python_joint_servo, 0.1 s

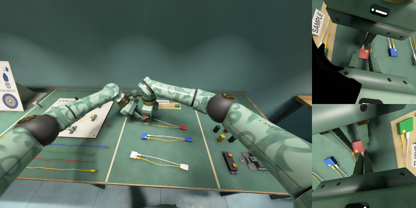R joints 83 7 -82 67 -143 107 134, 556 -16 32, 0 0 -100, 94 -33 0, 5. L joints 79 19 -82 56 142 -83 120, 563 26 34, -23 -67 -71, -95 32 1, 26. Torso joints 270. Base. Camera 176 -8 508, 71 -7 -70, -10 -99 0
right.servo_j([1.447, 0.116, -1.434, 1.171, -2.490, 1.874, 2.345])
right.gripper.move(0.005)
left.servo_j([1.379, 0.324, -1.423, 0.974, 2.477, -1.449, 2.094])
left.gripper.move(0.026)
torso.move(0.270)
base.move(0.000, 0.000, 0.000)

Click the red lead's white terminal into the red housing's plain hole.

right.servo_j([1.445, 0.118, -1.430, 1.174, -2.489, 1.871, 2.346])
right.gripper.move(0.000)
left.servo_j([1.377, 0.322, -1.422, 0.981, 2.473, -1.442, 2.098])
left.gripper.move(0.000)
